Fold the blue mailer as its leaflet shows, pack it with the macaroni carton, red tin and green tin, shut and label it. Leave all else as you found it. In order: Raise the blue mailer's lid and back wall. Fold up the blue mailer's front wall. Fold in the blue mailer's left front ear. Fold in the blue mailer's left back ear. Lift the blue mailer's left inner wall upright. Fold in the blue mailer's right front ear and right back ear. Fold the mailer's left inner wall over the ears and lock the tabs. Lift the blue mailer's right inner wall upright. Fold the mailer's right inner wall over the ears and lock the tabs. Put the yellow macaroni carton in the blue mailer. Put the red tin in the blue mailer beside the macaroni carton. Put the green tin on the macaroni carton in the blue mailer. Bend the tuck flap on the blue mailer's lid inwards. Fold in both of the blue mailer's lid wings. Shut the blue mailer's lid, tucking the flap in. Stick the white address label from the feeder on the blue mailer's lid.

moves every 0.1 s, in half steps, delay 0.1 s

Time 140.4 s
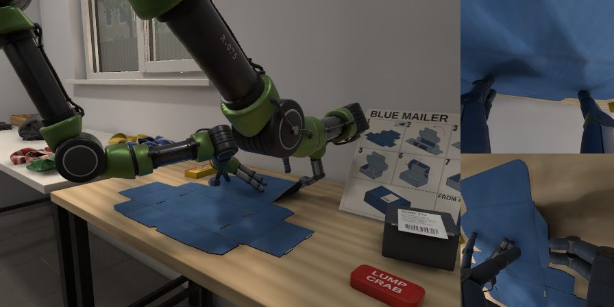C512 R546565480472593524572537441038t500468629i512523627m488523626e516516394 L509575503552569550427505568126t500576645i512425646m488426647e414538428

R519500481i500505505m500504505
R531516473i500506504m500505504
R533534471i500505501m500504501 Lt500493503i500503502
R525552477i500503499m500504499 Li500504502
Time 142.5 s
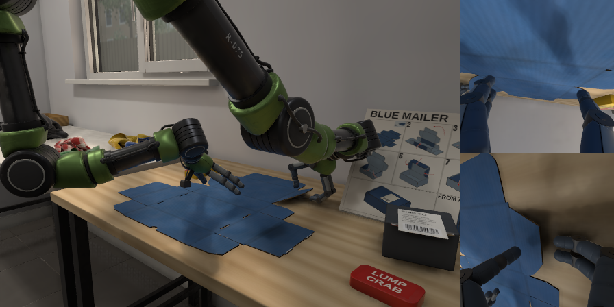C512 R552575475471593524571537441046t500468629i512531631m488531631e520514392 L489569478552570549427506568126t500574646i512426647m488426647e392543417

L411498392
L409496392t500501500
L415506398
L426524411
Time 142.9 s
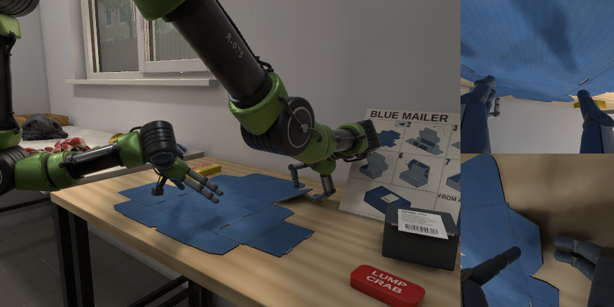C512 R552575475471593524572537441046t500468629i512531631m488531631e520514392 L474569460552570549427506568126t500575646i512426647m488426647e375543415

L445536433
L468536461
L487530483
L496526494
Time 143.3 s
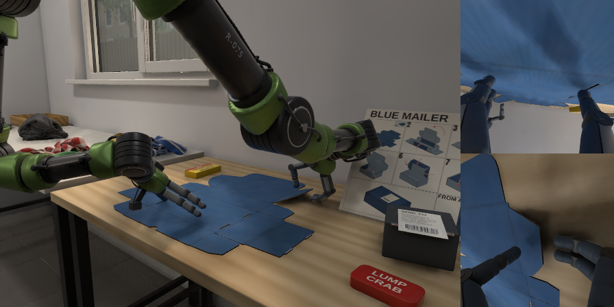C512 R552575475471593524572537441046t500468629i512531631m488531631e520514392 L466574449552570549427506568126t500575646i512426647m488426647e364541417

L500520498
Lt500499500
hold
Li500499499
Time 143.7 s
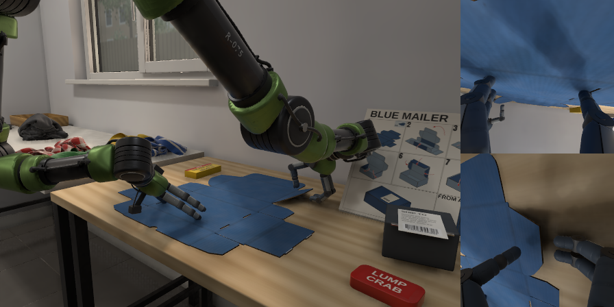C512 R552575475471593524572537441046t500468629i512531631m488531631e520514392 L466575449552569550427506568126t500577645i512426647m488426647e364541418

Lt500497501
hold
R496500502
R479504515
R463510530 Lt500496502
R452508538
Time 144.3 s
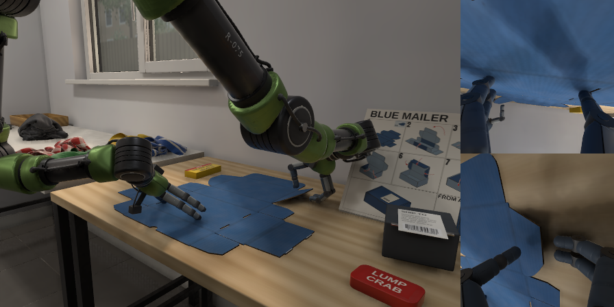C512 R552575475471593524571537441046t500468629i512531631m488531631e519514392 L466575449552569550427505568126t500577645i512426646m488426647e364541418

R452502538504498498500
R456492534508498496500
R459486528512498497500 Lt500495502i500500501
R461478524516498493500
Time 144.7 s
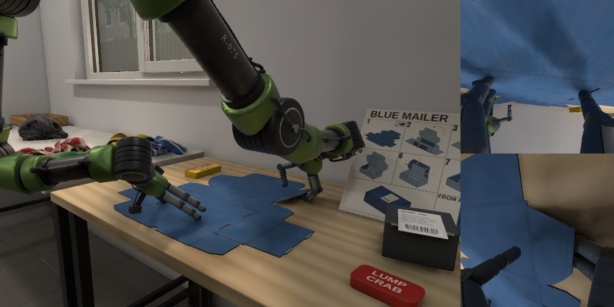C512 R544576482472593525572538442046t500468629i512531631m488531631e516515394 L466575449552569550427505568126t500576645i512426646m488426647e365541418

R463468518521496489500
R471450511527496481500
R476434501531494475500i500498499m500498499 Lt500495502
R474422489535494472500i500496499m500497499 L498516500
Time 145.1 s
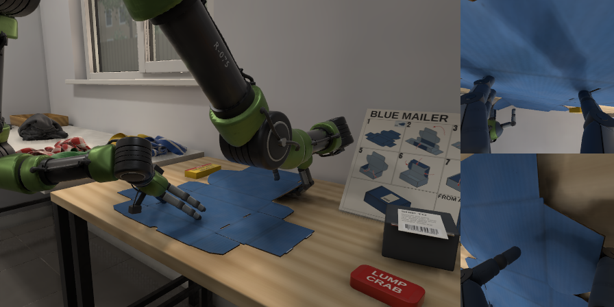C512 R539571485477591534575539447048t500468629i512534631m488534631e510522391 L466575449551570550427505568126t500577645i512425647m488426647e364541418

R471416475537494468500m500496499 Lt500493503i500501500
R466416464538494466500i500496499m500496499
R460418456538494464500i500496499
R456424452536494466500i500496499m500495499 L498516498t500493503
